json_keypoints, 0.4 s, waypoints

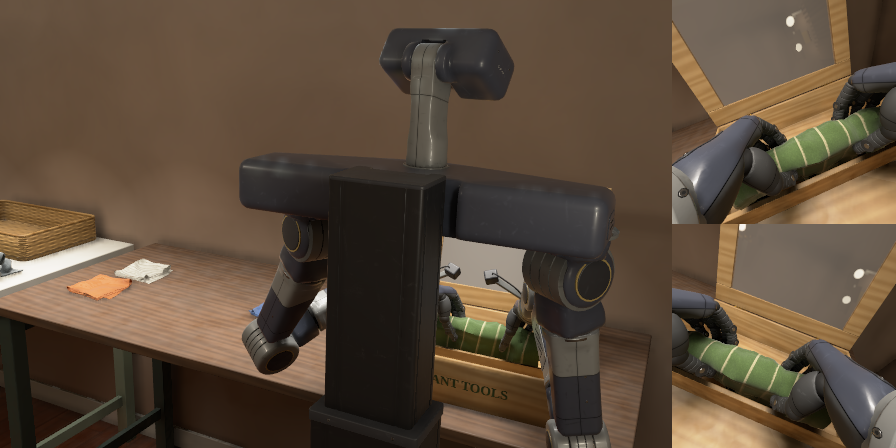R 470 -48 926, 14 37 -92, 99 0 15, 25, tips 14 22 125, 21 63 126, 4 60 126, -13 55 122, -27 57 109. L 470 63 924, 14 -38 -92, -99 0 -15, 29, tips 15 -23 125, 21 -68 125, 4 -67 125, -12 -66 122, -28 -64 110. Base. Camera -944 -348 1538, 86 44 -25, 46 -89 2
{"right": {"points": [453.4, -92.3, 1035.7, 447.9, -47.8, 922.2, 492.1, -47.6, 928.9], "thumb": [13.9, 21.7, 124.9], "index": [20.6, 62.8, 125.7], "middle": [4.0, 60.0, 125.6], "ring": [-13.0, 55.3, 121.7], "little": [-27.4, 56.7, 109.2]}, "left": {"points": [452.9, 107.8, 1034.0, 445.2, 62.5, 920.4, 494.1, 62.7, 927.8], "thumb": [14.9, -23.3, 124.7], "index": [21.2, -67.9, 125.1], "middle": [4.2, -67.5, 125.4], "ring": [-12.5, -65.5, 122.0], "little": [-27.9, -64.4, 109.6]}, "base": [0.0, 0.0, 0.000]}

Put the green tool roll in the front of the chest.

{"right": {"points": [422.3, -92.7, 1033.1, 427.1, -48.5, 920.6, 456.4, -48.4, 925.9], "thumb": [14.6, 26.5, 124.2], "index": [20.7, 59.4, 125.5], "middle": [4.0, 59.4, 125.6], "ring": [-12.8, 54.1, 121.2], "little": [-27.3, 56.2, 109.2]}, "left": {"points": [422.3, 107.2, 1032.7, 419.1, 61.9, 919.3, 464.1, 62.0, 927.3], "thumb": [14.8, -26.3, 123.7], "index": [21.2, -67.7, 125.0], "middle": [4.2, -67.2, 125.2], "ring": [-12.4, -64.9, 121.8], "little": [-27.9, -64.2, 109.5]}, "base": [0.0, 0.1, 0.000]}
